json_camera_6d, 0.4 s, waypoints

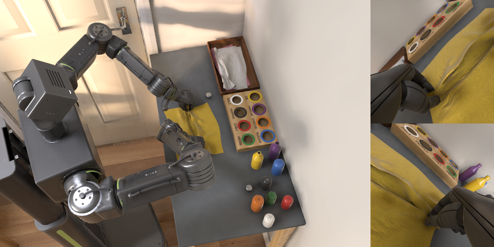R 44 103 1459, 6 52 85, 99 -15 3, 0, tips 12 40 105, 13 51 105, 6 38 54, -9 35 47, -18 35 43. L 9 -59 1562, 7 52 85, -99 16 -2, 0, tips 13 -36 103, 13 -49 104, 6 -38 53, -9 -36 47, -18 -35 43. Base. Camera 1311, -6 -52 -85
{"right": {"position": [0.044, 0.103, 1.459], "rotation": [-0.145, -0.838, 0.525, 0.988, -0.152, 0.029], "gripper": 0.000, "thumb": [0.012, 0.040, 0.105], "index": [0.013, 0.051, 0.105], "middle": [0.006, 0.038, 0.054], "ring": [-0.009, 0.035, 0.047], "little": [-0.018, 0.035, 0.043]}, "left": {"position": [0.009, -0.059, 1.562], "rotation": [0.151, 0.839, -0.523, -0.986, 0.165, -0.021], "gripper": 0.000, "thumb": [0.013, -0.036, 0.103], "index": [0.013, -0.049, 0.104], "middle": [0.006, -0.038, 0.053], "ring": [-0.009, -0.036, 0.047], "little": [-0.018, -0.035, 0.043]}, "base": [0.000, 0.000, 0.000]}

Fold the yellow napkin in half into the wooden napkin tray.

{"right": {"position": [0.046, 0.101, 1.456], "rotation": [-0.144, -0.838, 0.526, 0.988, -0.151, 0.030], "gripper": 0.000, "thumb": [0.014, 0.056, 0.098], "index": [0.015, 0.037, 0.100], "middle": [0.006, 0.038, 0.053], "ring": [-0.008, 0.036, 0.047], "little": [-0.018, 0.034, 0.043]}, "left": {"position": [0.009, -0.060, 1.560], "rotation": [0.152, 0.839, -0.522, -0.986, 0.162, -0.026], "gripper": 0.000, "thumb": [0.015, -0.046, 0.099], "index": [0.015, -0.039, 0.101], "middle": [0.006, -0.038, 0.053], "ring": [-0.009, -0.036, 0.047], "little": [-0.018, -0.035, 0.043]}, "base": [0.000, 0.000, 0.000]}
